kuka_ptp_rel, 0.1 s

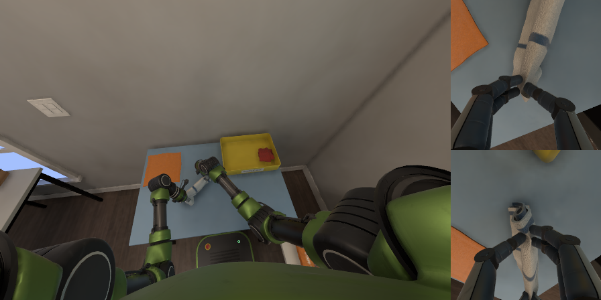R joints -32 9 81 9 -50 166, 508 66 907, 2 1 -100, -73 -68 -2, 4, tips 0 -8 144, 12 13 145, -12 14 146. L joints 5 -11 104 31 -109 50, 393 192 907, 20 0 -98, -61 -78 -13, 2, tips 0 4 143, 12 -13 146, -12 -16 146. Torso joints 785. Base. Head -8 56. Camera 103 -9 1779, 55 -8 -83, -14 -99 0

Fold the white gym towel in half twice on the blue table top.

R: PTP_REL {A1 0.48, A2 -2.44, A3 1.42, A4 0.54, A5 0.94, A6 -0.84}
R: GRIP(0.1)
L: PTP_REL {A1 -2.21, A2 -0.46, A3 -1.17, A4 0.70, A5 0.99, A6 2.26}
L: GRIP(0.0)
